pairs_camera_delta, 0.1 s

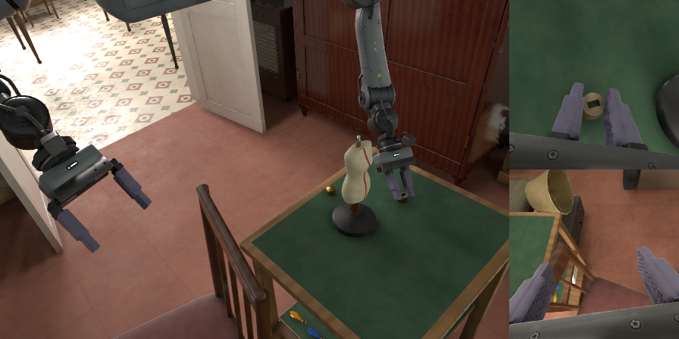R -215 82 619, 67 74 5, -58 57 -58, 94. L 408 67 1071, 23 96 -13, -97 22 -8, 27. Base. Camera 820, -12 -76 -63

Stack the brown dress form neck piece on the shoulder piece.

R: position x=+0 y=+0 z=+0 | L: position x=-10 y=-28 z=-19 rotation rx=-0.1 ry=-0.4 rz=-0.2 grip=-12 | base forward=+0 left=+0 turn_left=+0.0
